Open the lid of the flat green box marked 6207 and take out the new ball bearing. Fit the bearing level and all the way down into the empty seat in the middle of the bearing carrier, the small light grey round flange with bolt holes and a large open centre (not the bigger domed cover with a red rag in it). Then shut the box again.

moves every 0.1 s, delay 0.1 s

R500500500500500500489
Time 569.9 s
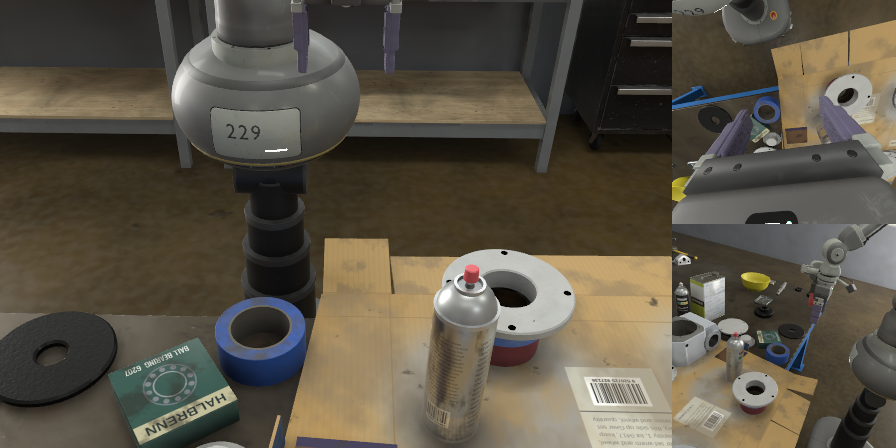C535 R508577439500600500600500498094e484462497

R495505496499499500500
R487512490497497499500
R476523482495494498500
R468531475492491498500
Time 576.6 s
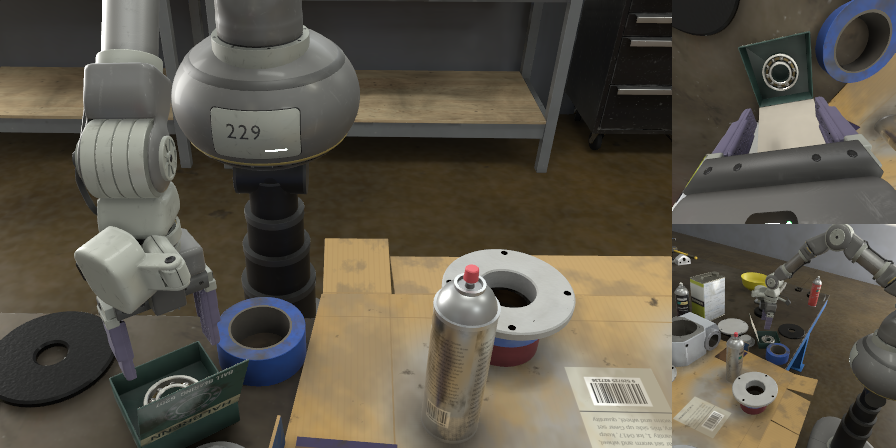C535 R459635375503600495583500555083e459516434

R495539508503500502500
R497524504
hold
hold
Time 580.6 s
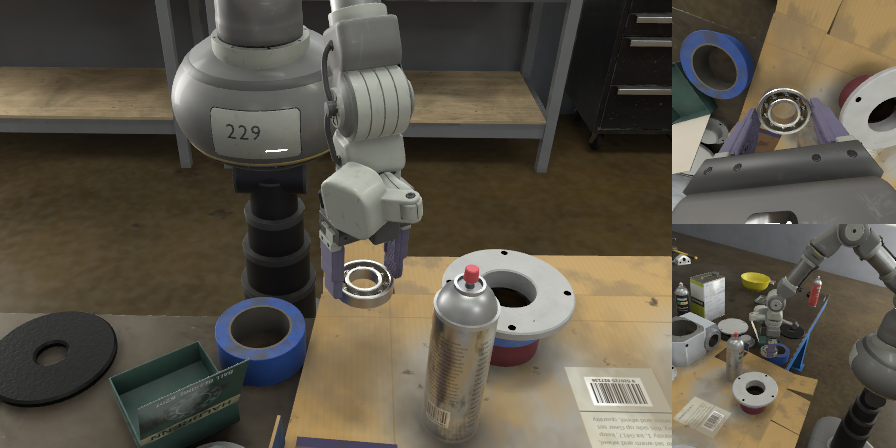C535 R519629402499600501589500546071e501501446

R567498515501503500500
R567498513501503500500
R567498509501503500500
R565498507501503500500
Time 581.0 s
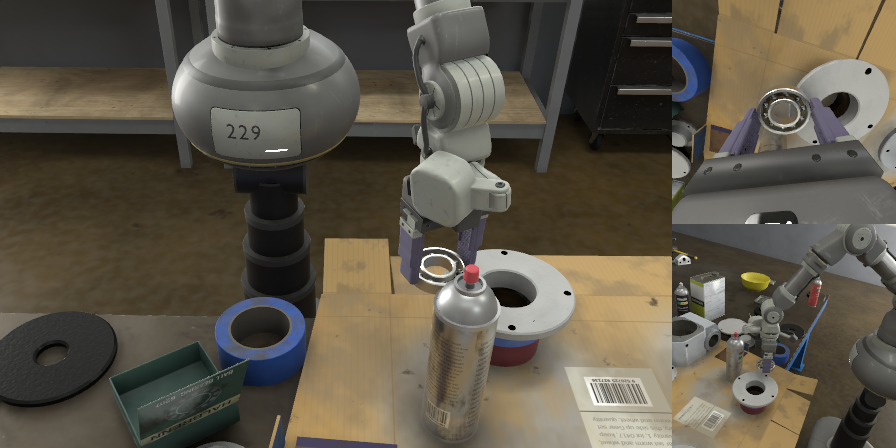C535 R543629407499600503591500542071e515505451

R556498506
R544498504500502500500e526514510
R525498503
R511499501
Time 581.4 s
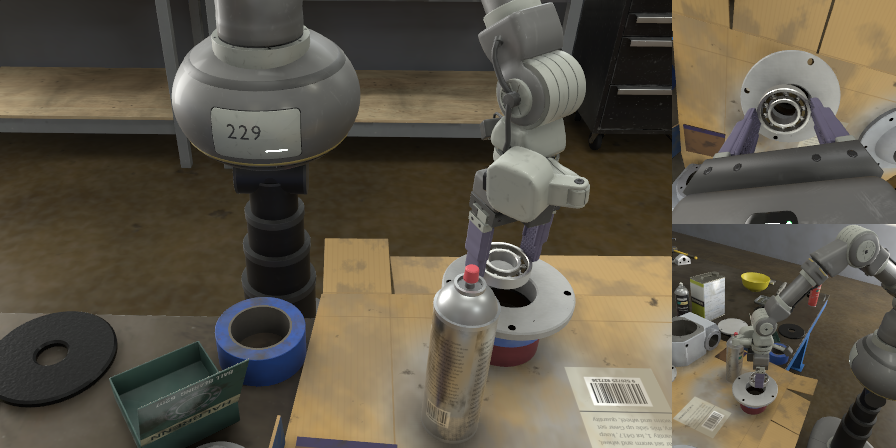C535 R560628409498600504592500540071e525510455

hold
hold
hold
R500504499
R499509498
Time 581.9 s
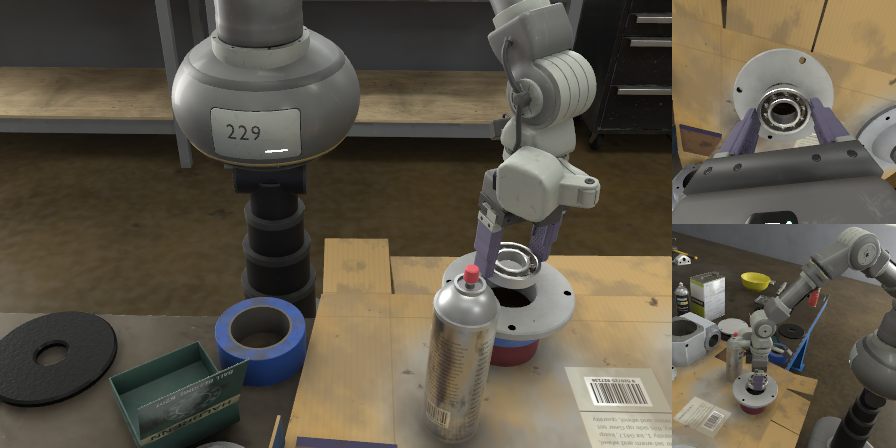C535 R560629409499600503592500540071e525510455

R499513497
R499513497
R500510498500499500500
R500506498500498500500
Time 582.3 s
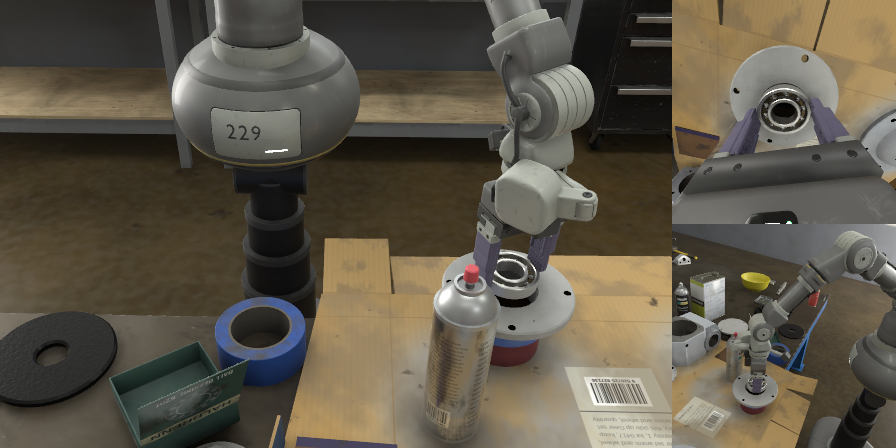C535 R560633408499600503592500540071e526514453

R501503499500495500500
R501501498500493500500
R501500498500491500500
R501500498499490500500
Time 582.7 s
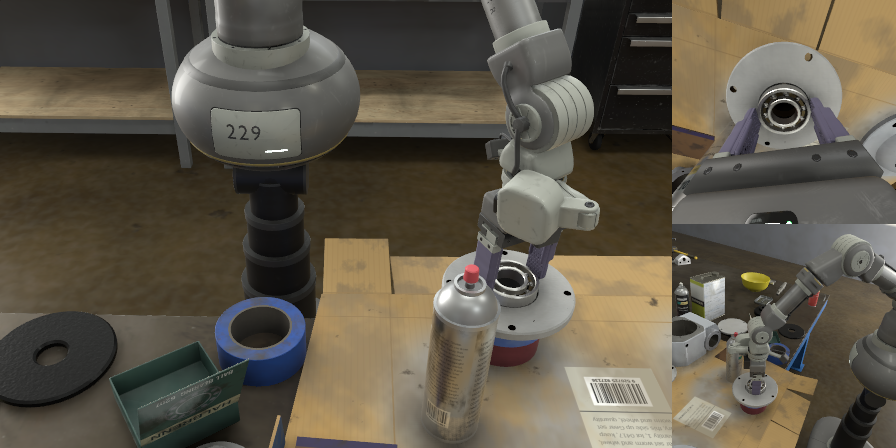C535 R560635407498600504589500546071e526516452

R501500498499489499500
R502500498498488498500
R502500498498488498500
R502500498497488498500
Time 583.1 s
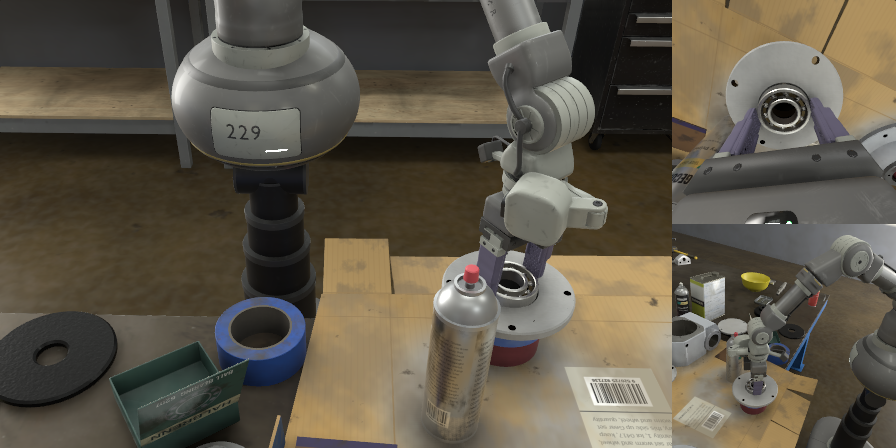C535 R560635407498600503582500557071e525516451

R501500499497490497500
R501501499497491497500
R501501499498492498500
R500501499498493499500
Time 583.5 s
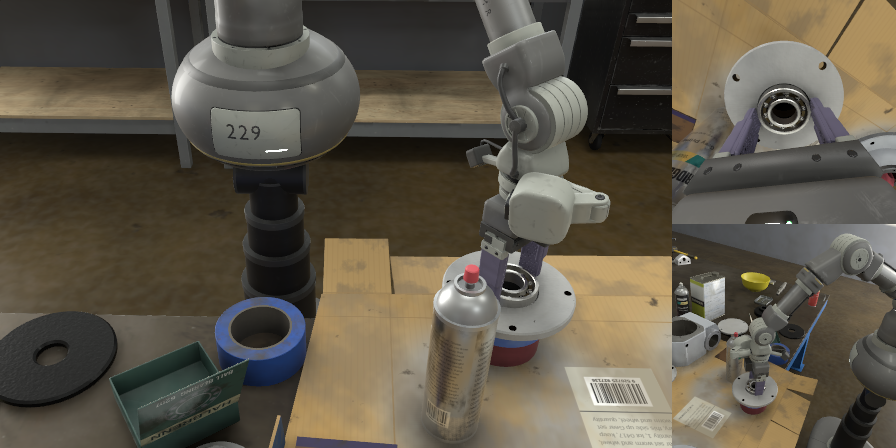C535 R560636407501600500575500566071e524514451

R500501500499495499500
R500501500
R500501500
hold
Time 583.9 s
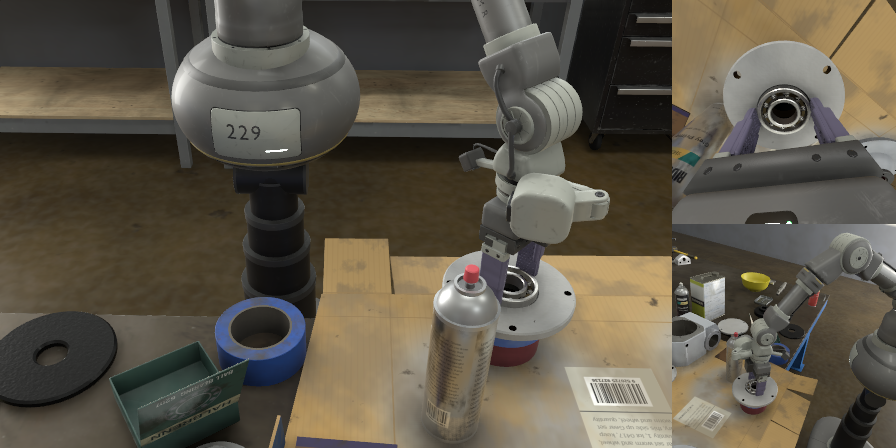C535 R560637407502600499571500571071e523514451

hold
hold
R500499500500500500510
R500499500500500500508
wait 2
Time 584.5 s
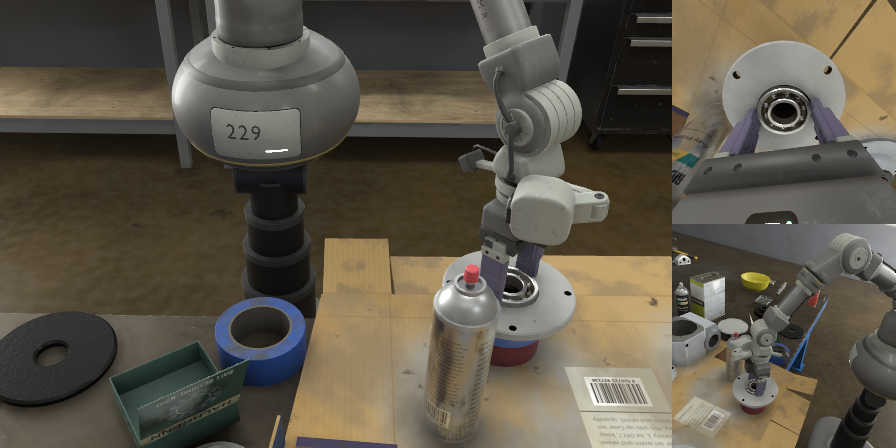C535 R560637407501600499571500571073e523515451

hold
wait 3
R500500500500500500461
hold
hold
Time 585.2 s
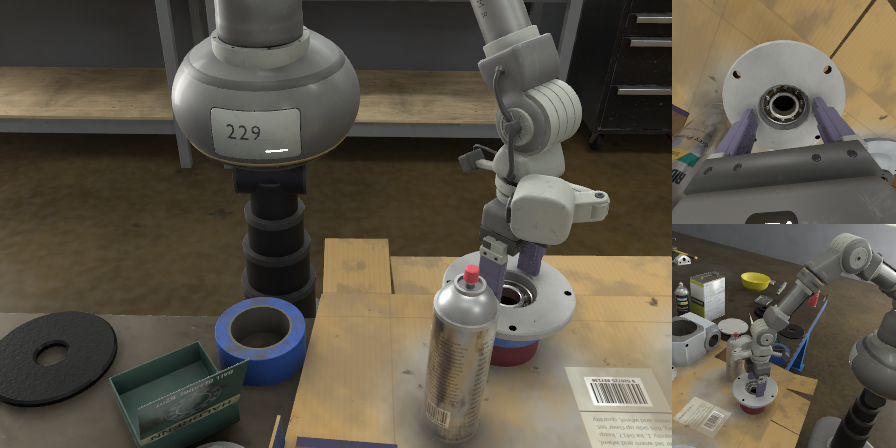C535 R560637407501600499571500571071e523515451

hold
hold
hold
R500502501
R501506501
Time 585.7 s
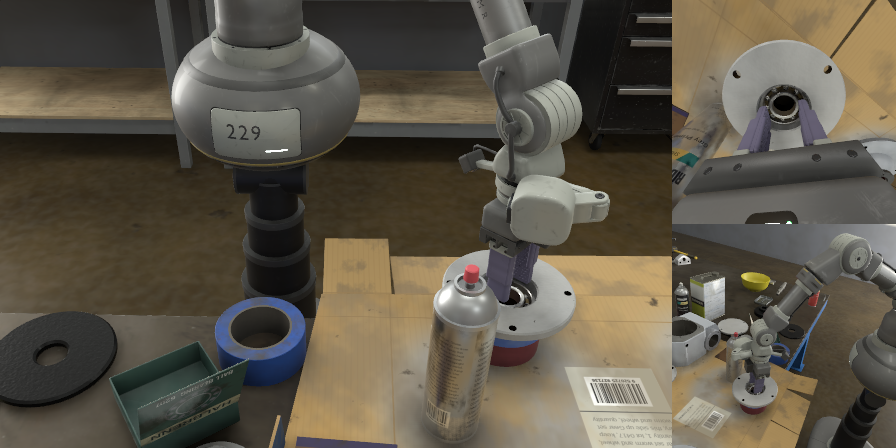C535 R560637407501600499571500571040e523515450

R501510501
R501510500
R500508500
R500506501
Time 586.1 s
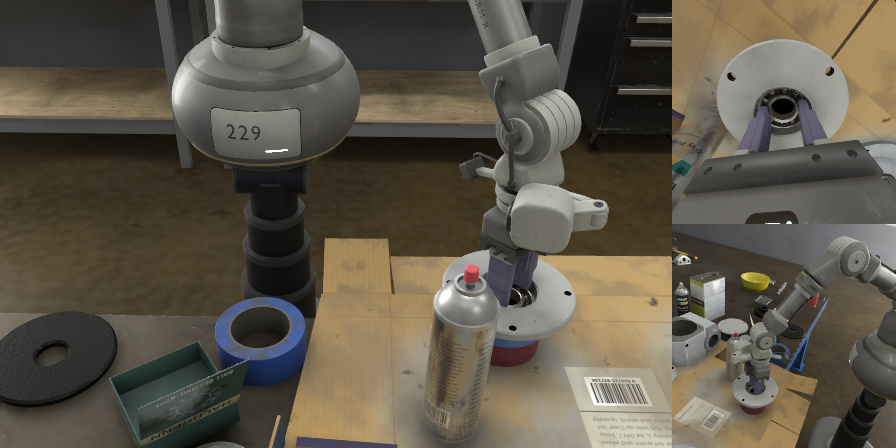C535 R561640407501600499571500571040e524517450

hold
hold
R500503500
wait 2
R500491500
R500477500
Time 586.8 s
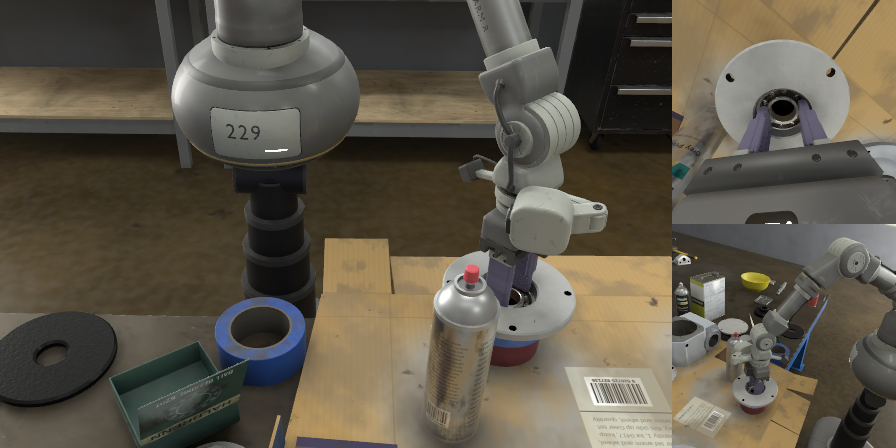C535 R561640407501600499571500571040e524517450

R498459499
R493449498
R480451493500501500500
R465459487500502500500
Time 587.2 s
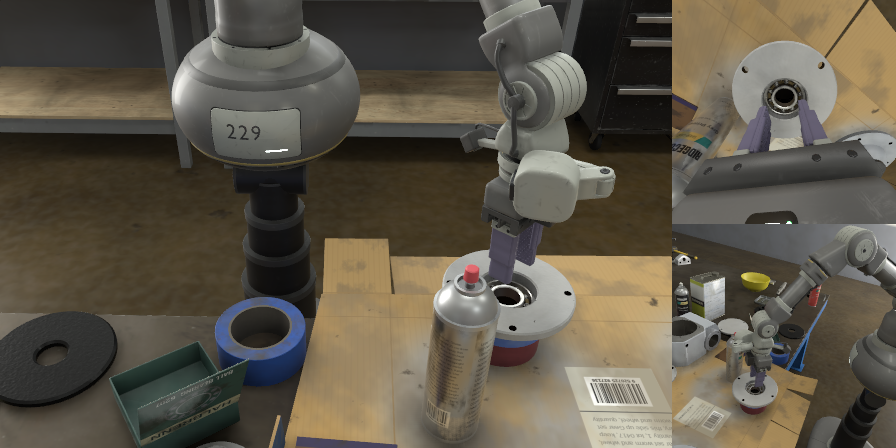C535 R559625406502600498571500570040e520506453

R452469482500503500500
R446476479500503500500
R445481476500503500500
R444485473499503500500
